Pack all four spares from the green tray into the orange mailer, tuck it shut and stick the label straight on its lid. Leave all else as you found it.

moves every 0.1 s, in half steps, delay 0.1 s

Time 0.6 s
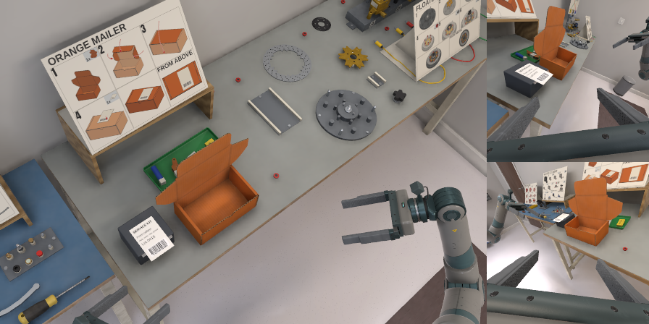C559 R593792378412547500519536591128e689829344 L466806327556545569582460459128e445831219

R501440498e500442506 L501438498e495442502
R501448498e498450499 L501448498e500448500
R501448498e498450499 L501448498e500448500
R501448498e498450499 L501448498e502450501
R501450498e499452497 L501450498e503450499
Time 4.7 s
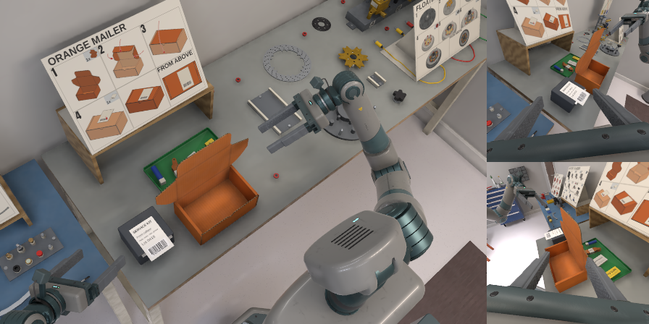C559 R539781434423552464476528593077e639807424 L439791351537556574592469476110e438805238

R484560577522472493500e485448546 L512530619483530528500
R481562576522472491495e480446548 L511532621481530527493
R475562574522472493500e464452546 L511532621481530529500
R467562567522472493500e452454544 L511532621481530529500
R451564552522472493500e435464538 L512532619483530530500
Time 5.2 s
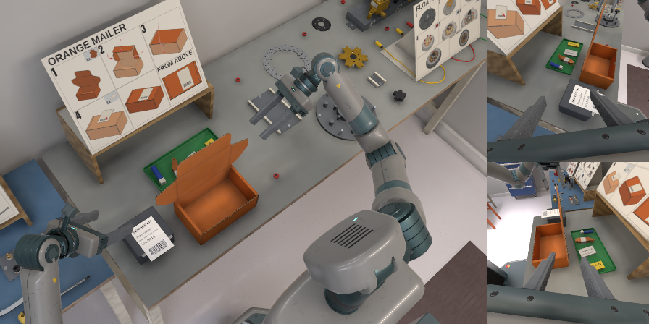C559 R535795452435562456456516588056e633798434 L441799377540573556589483458097e427800272

R438564535522474493500 L517534617483530528500
R426564516520476492500 L527540612483532528500
R423562502517478494500 L537546607481532527497e510444636
R419560489517478494500 L545552604481532529500e518444630
R420558481517478495500 L549554599483530530500
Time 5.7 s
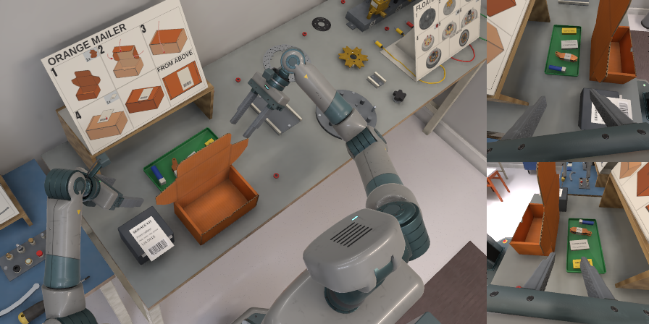C559 R522810460448572453439507579056e617793440 L446808403535587536579493439094e428791305

R418556474517480495500 L552558596483530530500
R419556470515482495500 L553560594483530528500
R418556468515482495500 L552560596483532528500
R424552470514482497500 L548556590484530526500
R446536478 L535538562491520520500
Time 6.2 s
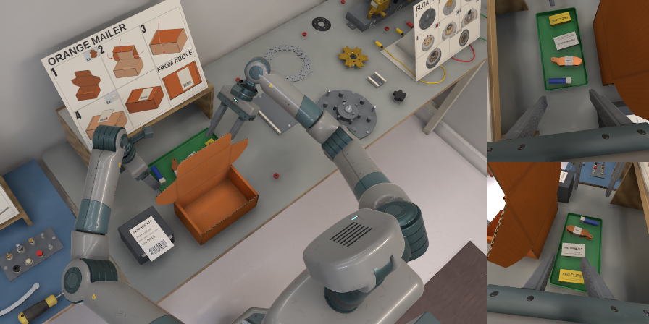C559 R504823455459579454427502569056e599794440 L457821424522596516563498422094e438781332

L519516530496510511500
hold
R498496495
hold
hold
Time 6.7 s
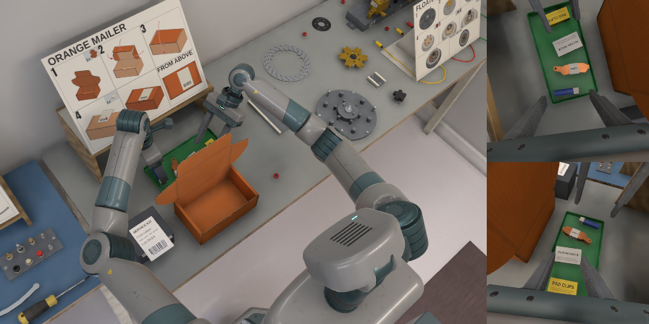C559 R497828453462581455424500565056e593795439 L461826433515598509555500417094e445777343

hold
R501496498
R501494496
hold
R499496496
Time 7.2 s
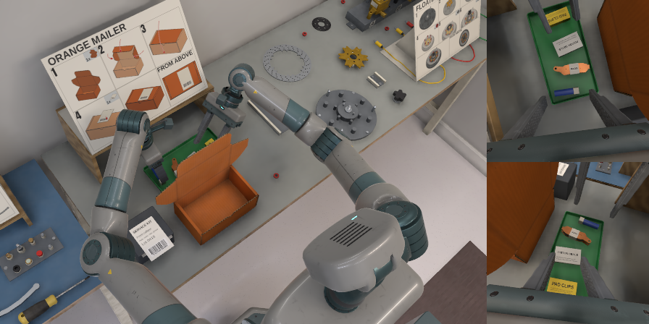C559 R497828453462581455424500565056e592795439 L461826433515598510556500417094e445777343

hold
hold
R485516482501500498469
R474534467501500498460
R465548457500498500460
R467550462502498501484
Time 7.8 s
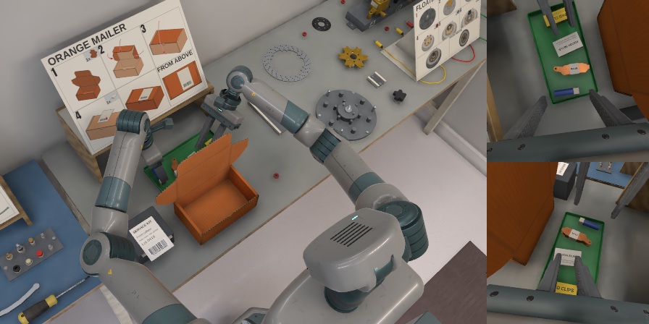C559 R495830451462581455424500565016e591796438 L461826433515598510556500417094e445777343

R477544475e479524477
R490536488
R491522501500502500500
R487510512
R480506518
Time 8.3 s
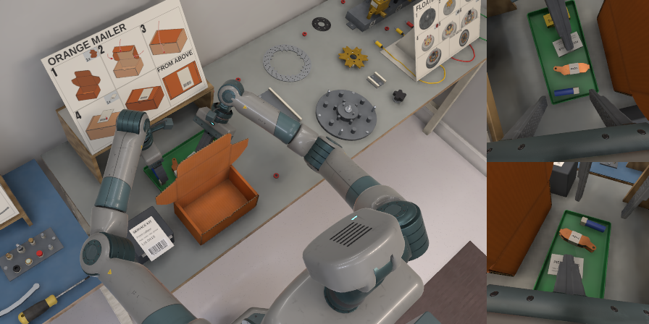C559 R490839446462581455423500564000e588800434 L461826433515598510556500417094e445777343

R479504522
R486490516
R495470509502500501540
R505444508502500501540
R517428511502500501540
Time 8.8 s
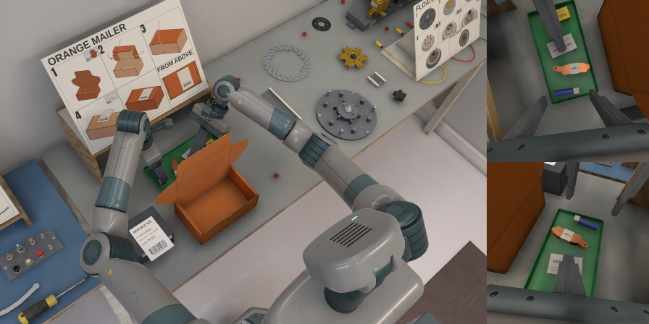C559 R487838450462581455424501565012e583797435 L461826433515598510556500417094e445777343

R516444508500500500540
R509470503500500500540
R503490499498500499517
R501496498500500500500 L499500497
hold
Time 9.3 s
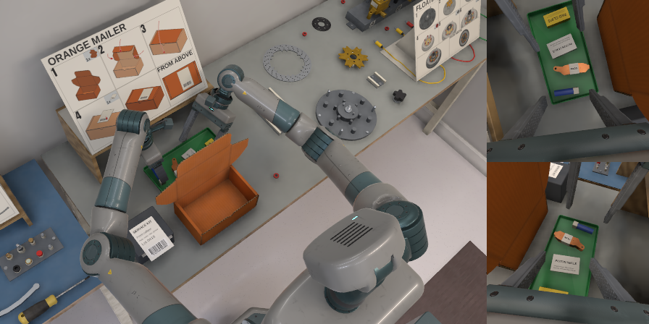C559 R489828452462581455424500565097e585793438 L461826433515598510556500417094e445777343

hold
R497522490 L508520501
R492544486500502500500 L514542503
R491556484 L518558504500502500500
R493548489 L515554505e523528506
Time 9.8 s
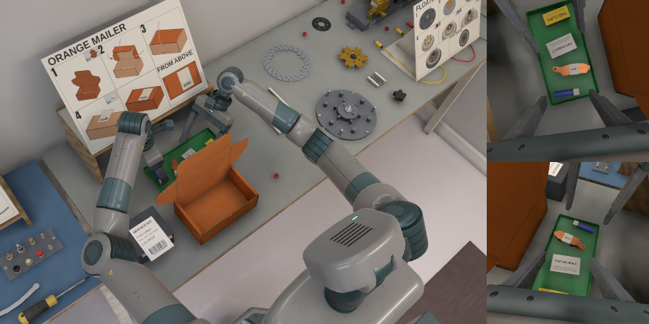C559 R489832451462581455424500565097e585795437 L462829433515598510556500417094e446778343

R498538493 L512544502e521524506
R500532494 L507532498
R501520496 L501518496
hold
hold
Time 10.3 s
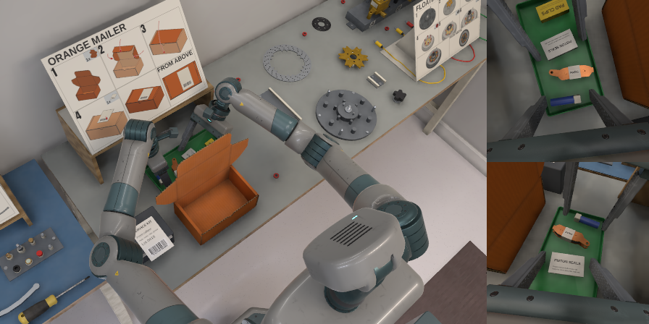C559 R488841450462581455424500565097e585798435 L464839434515598509555500416094e449783343

L499498497500500500479
hold
L501496498
hold
L501498498
L501510498
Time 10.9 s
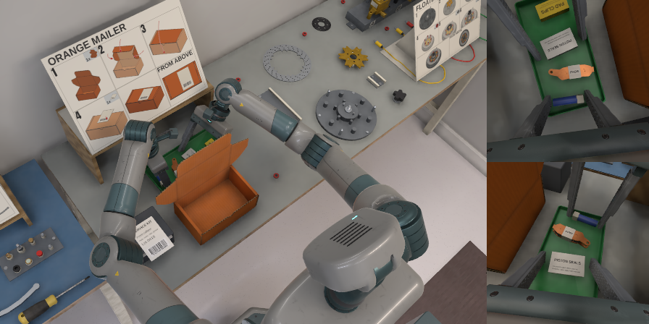C559 R488841450461581455424500565097e585798435 L464839434515598509555500416073e449783343

L501520498
L501518496
hold
hold
L499498497
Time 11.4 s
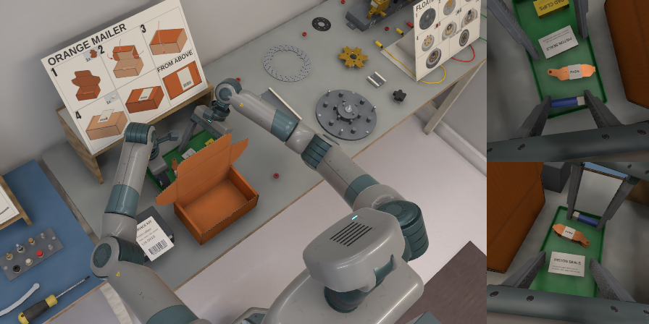C559 R488841450461581455424500565097e585798435 L464842434515598509555500416073e450784343

R501496498500500500460 L499498497502500501460
R501498498500500500460 L499498497502500501460
R499498497500500500460 L501498498500500500490
R499498497500500500490 L501498498500500500490
R499488497500500500490e488500498 L501488498500500500490
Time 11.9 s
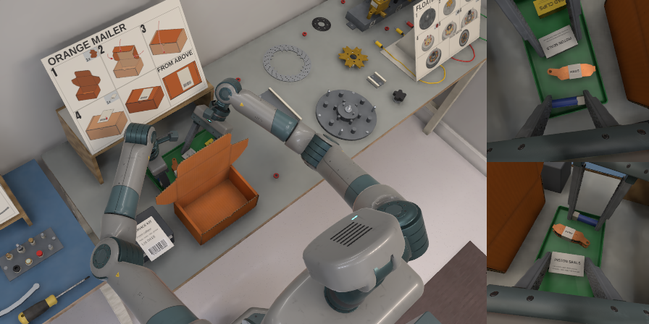C559 R488841450461581455424500565072e585798435 L464842434515598510555500416068e450784342

R501472498500500500490 L501472498
R501456496500500500490 L499456497
R501448496 L499448496
R501456496 L501458496
R501474498 L501474496
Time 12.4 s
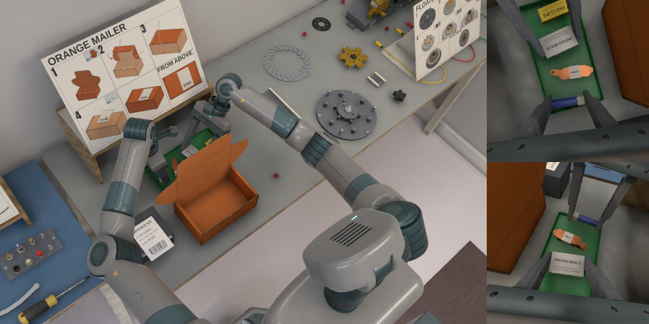C559 R488834450461581455424500565072e585797436 L464835434514598510555500416068e448782343

hold
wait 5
L501498498
hold
L501496496
hold
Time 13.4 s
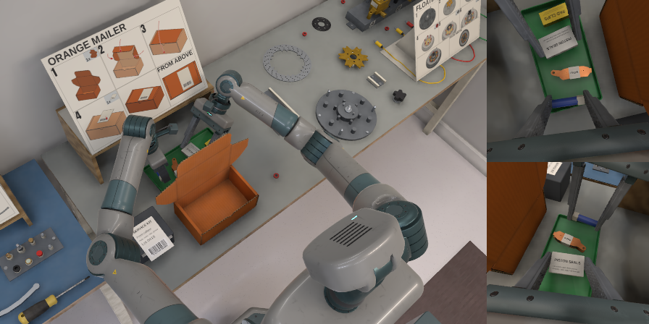C559 R488832450461581455424500565072e585796436 L464833434515598510555500416068e448781343

hold
hold
R508466501500502500500 L485468467500486500500
R516434504500504500500 L468438437500470500500
R521406506502506501500 L455414413500458500500
R523402502500506500500 L453410406501456498500e421466424
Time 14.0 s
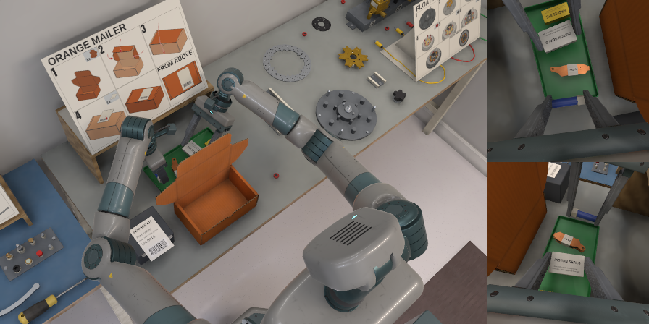C559 R489828451461581456425500566072e586794437 L462829430513599511561501421068e444781339

R524404504500506500500e515456529 L453410406499456497500e412432421
R524404509498506499500e516448531 L453410406498456499500e412420419
R524404509500506500500e520442533 L461412403497456497500e423422419
R525404507500506500500e524436534 L470416402499456497500e434428418
R525404507500506500500e519438530 L487420397499454497500e440424419
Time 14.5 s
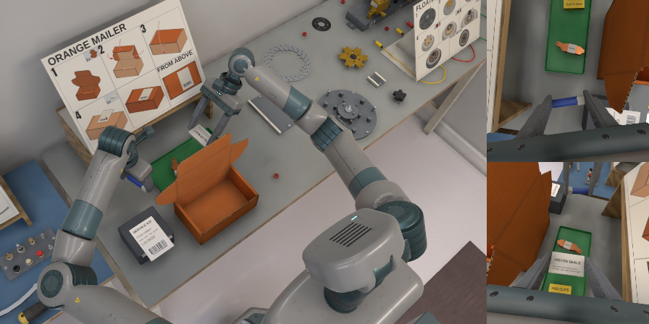C559 R494807452459581458429500570072e591785444 L452810410509598515584501445068e426769321

R523404506498506499500e514442526 L506430396498454499500e455438426
R524404504498508499500e518438526 L530440394498454499500e463442433
R523404502500510500500e521438525 L551452395499456497500e473450441
R522404499500514500500e520444520 L572466403499454497500e482462462
R518408492499518502500 L587480415497454497500e489466483
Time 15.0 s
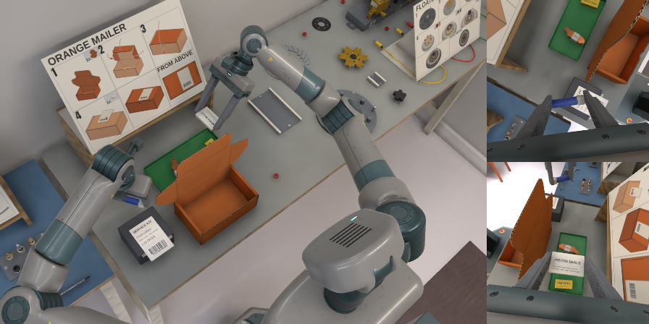C559 R499786454457581461433500574072e597771450 L453795388503598518597501477068e415756304

R512416485499524502500 L597498440497454497500e502468518
R506426477500528500500 L598512464497454497500e510480542
R501438473500532500500 L601528492499454497500e523496570
R499448468500532500500 L599540515498454499500e536496594
R497456467499532502500 L598550536498454499500e547500609
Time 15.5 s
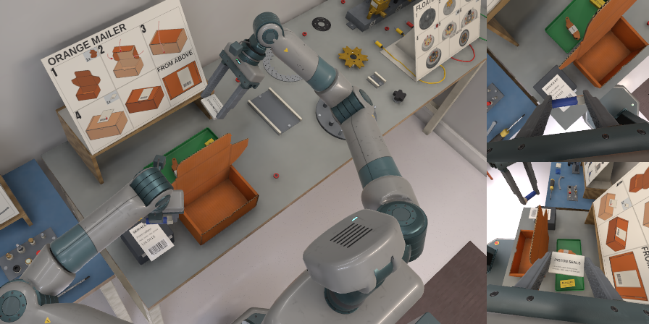C559 R501769451450581470448500585072e601764452 L473795376498598518599500512068e415750308

R497460467499532502500 L597554548500454500500
R495466466499534502500 L599558555500454500500
R494468464498534499500 L598560557503454499500e571516609
R492472463498532499500 L593568555503456499500e574516600
R491474461500532500500 L581574551503460499500
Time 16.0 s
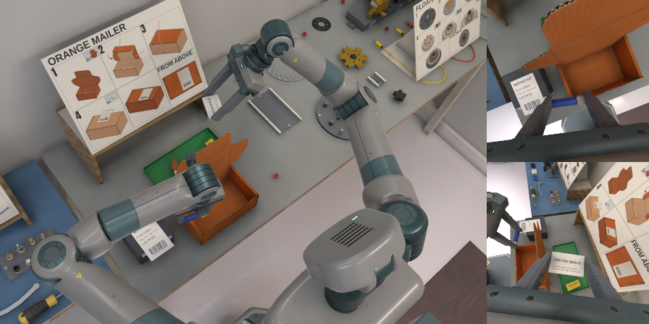C559 R500761444444581483471500596072e603761453 L494808387492599514589501546068e429753333

R491478461500532500500 L559588543503470499500
R490478462500534500500 L533596531502482501500
R490478462500532500500 L507604522502492501500
R491478461500532500500 L493604514
R493478461500532500500e473466503 L490592509
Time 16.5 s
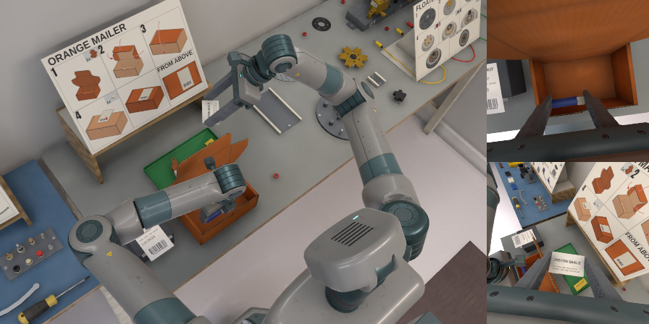C559 R498756437441581497496500600072e599757454 L506827396489599513577501563068e441763344

R494480464500532500500e483454505 L492574504503500499510e503540486
R498484476500522500500e492460504 L497544501e501522492
L498518499e501506496
R500496494 L499504497500500500500e499504497
hold
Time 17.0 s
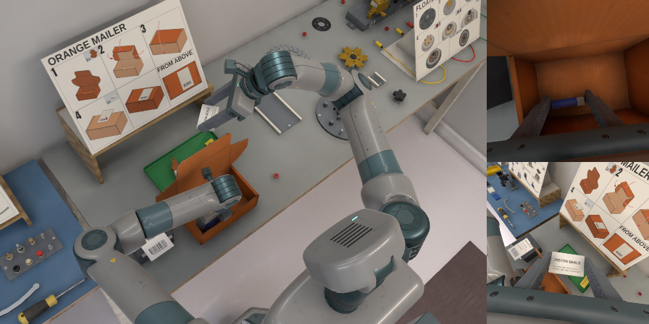C559 R497753430442581509516500599072e596750454 L505842397489598513577500564078e442771342

L499498497
hold
hold
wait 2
R501498498500502500500
L501480496
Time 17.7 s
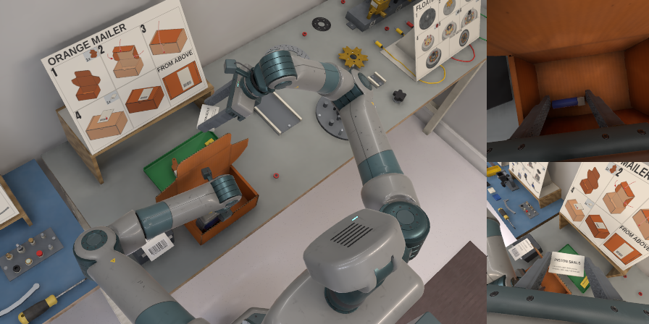C559 R497753430442581509515500599072e596750454 L505842397489599513577500564078e442771342

L504448495
R499498496 L506412489
L507386486
R498494489502506501500 L497376480502506501497
R496486477502518501500e477474498 L475376476506512500500
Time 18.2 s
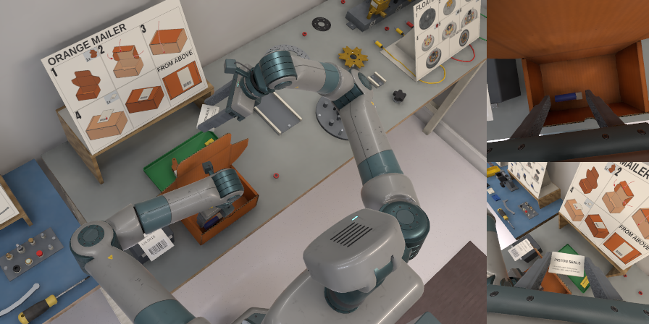C559 R497753431442581509516501599072e596750454 L506830396489598514577500564078e440765344

R494480464502530501500e468452499 L446386474511522500495
R492476457500536500500e463430497 L419402472515528499500
R493478455501538498500 L402414471517534500495
R494478457501538498500e458414491 L397420473517536500500
R496482458500538500500e460412487 L396422477517538500495
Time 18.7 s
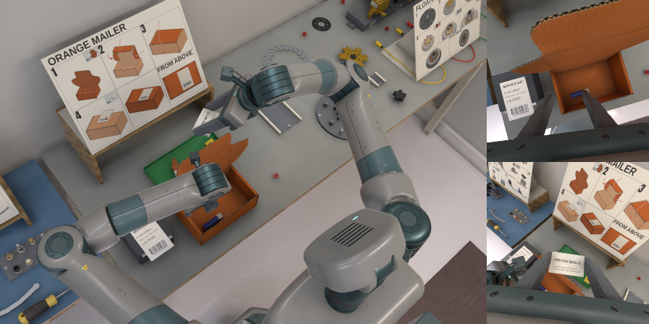C559 R496749424445581521536500593072e589739454 L494806391492597524586495550065e427750331

R498484459500538500500e463406484 L394424482517538500500
R501490456498536499500e458418480 L394428493520540499496
R501500456498536499500e454422475 L395436508522540499500
R503514456500536500500e455426473 L399450531522540499500
R505532457500536500500e456428469 L407468557521542501500
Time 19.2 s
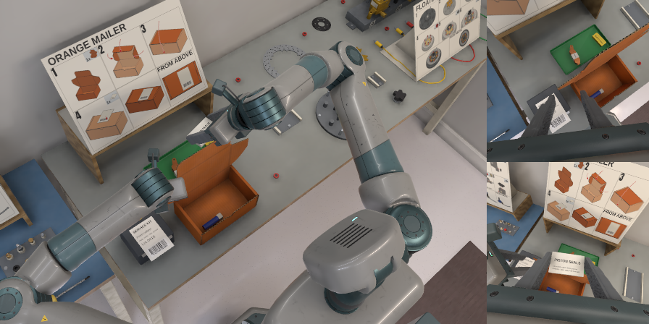C559 R495747415453581536561500579072e580720450 L470790389502593538597489521056e413743302

R512554462500532500500e467440475 L422488580521542501500
R517576472498522499500e482456480 L440510593522542499500
R521592482498514499500e490486492 L466532598523542500500
R523600489e494522504 L491552599523542500500
R522604491e491552512 L518570596523542502500
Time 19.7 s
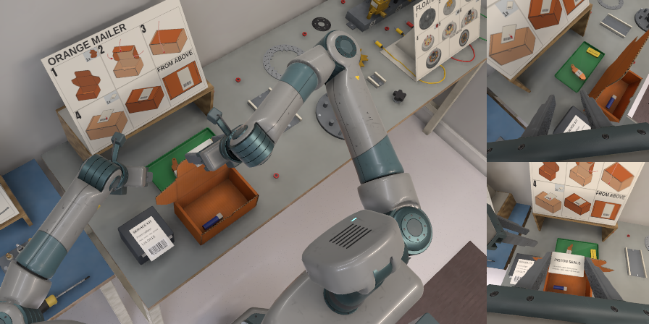C559 R496760408462581545576499564072e573708445 L454789406518586549598487488056e411748296

R522606493 L537582592523540502500
R522606493 L549590588521538501500
R522606493 L555594584522538499500
R522606493e491582507 L560594581522538499500
R520606492e495580509 L560596581522538499500
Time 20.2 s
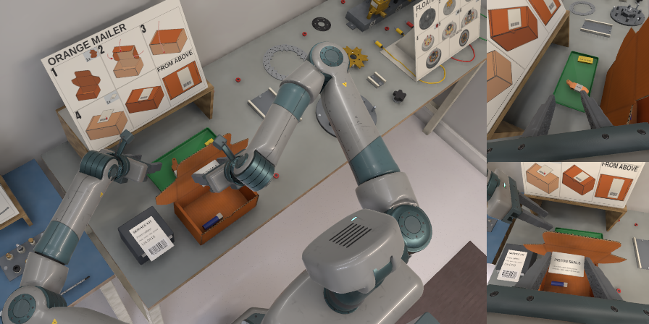C559 R501783407463581545577500564072e570721448 L460806426534577554590491457056e417763307

R520604492e499582508 L560596580521538501500
R519604494e501584504 L560596580521538501500
R518604498 L551578565517532500500
R510602502 L533546538
R502596507e513574500 L516516514
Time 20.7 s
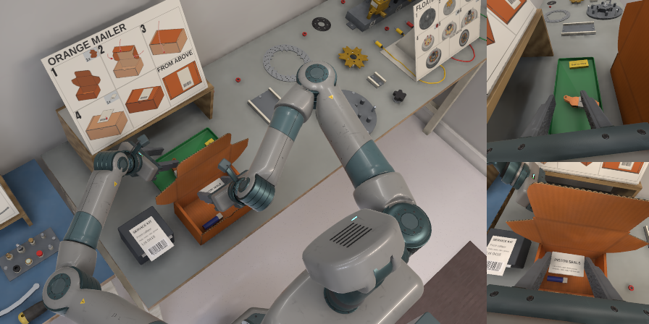C559 R504807406463581545577500564072e569739448 L471826443549569553574499432056e430779322

R496592511e513562498
R491586514e513552498
R487580517
R487572517
R491564514
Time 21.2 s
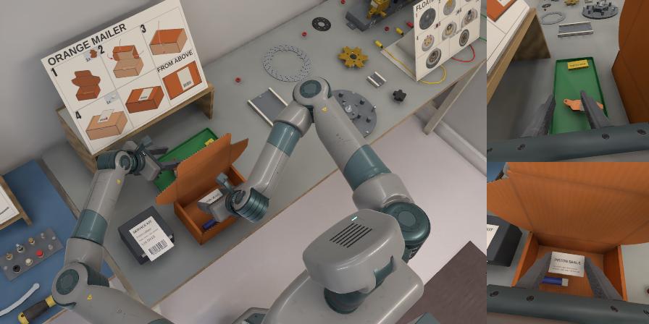C559 R503827409463581545577500564072e571754448 L473829445551568552572500430056e432781324

R495554509
R497546501e504530495
R500534500500500500512e501520496
Re501510498
hold
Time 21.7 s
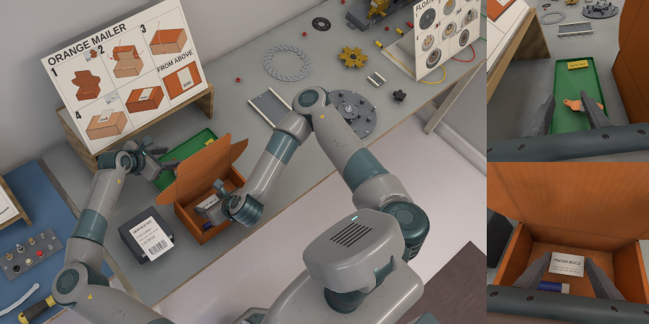C559 R502840411463581545577500564084e572762447 L473829445551568552572500430056e432781324

R501498498
hold
hold
R501470498
R503440497e499460508
R511408487e495444509
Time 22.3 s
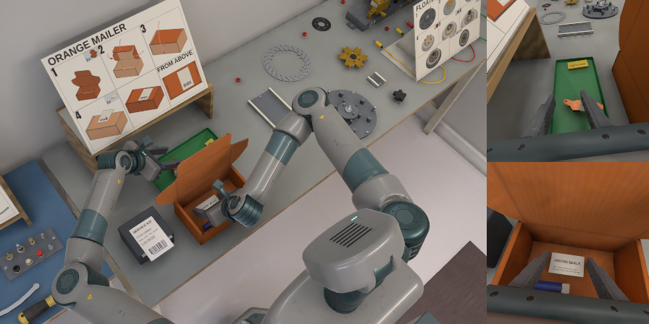C559 R502838411463581545577500564084e572762447 L473829445551568552572500430056e432781324

R520394475e489434507
R520382469e483426505
R511374470e477416500
R496372475e472412494
R482370480e473406492 Le503502503
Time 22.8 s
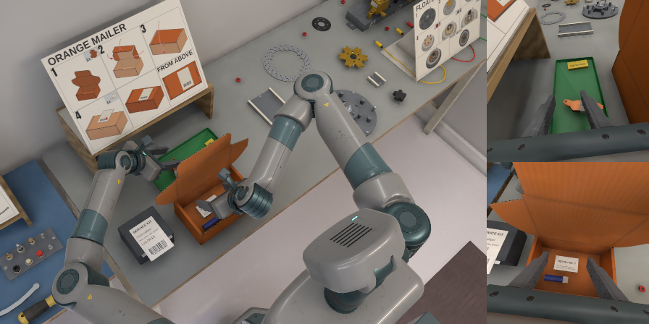C559 R504814406462581545577500564084e570747448 L473829445551568552572500430056e432781324

R469370485e476406489
R466370488e484402490
R464370493500498500500e495406490
R464372504500492500500e515408493
R467378526500482500500
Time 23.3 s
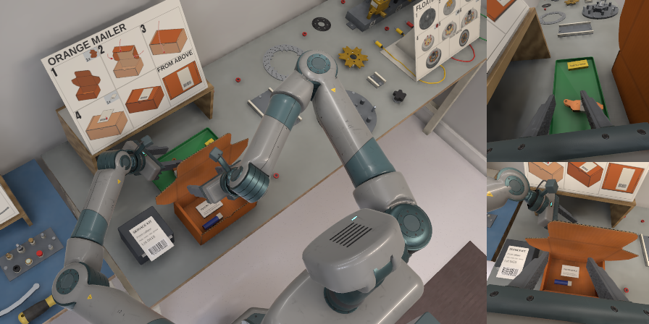C559 R498786404463581545577500564084e565726446 L473829445551568552572500430056e432781324

R470386547499472502500
R475402568499464502500
R481420580501458503500
R487438589501456503500
R490452590501454503500
